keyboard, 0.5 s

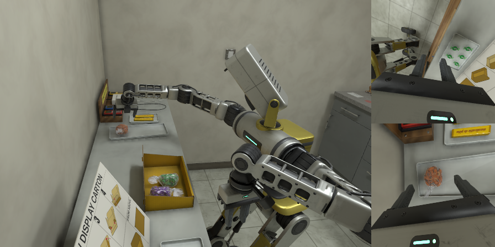R -319 602 1312, -26 87 42, 92 9 38, 100. L 170 551 527, 1 100 0, -94 1 -35, 36. Base. Camera 733, 2 44 90, 100 -5 0

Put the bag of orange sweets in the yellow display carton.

R> a13 f4 w14 e3 j1
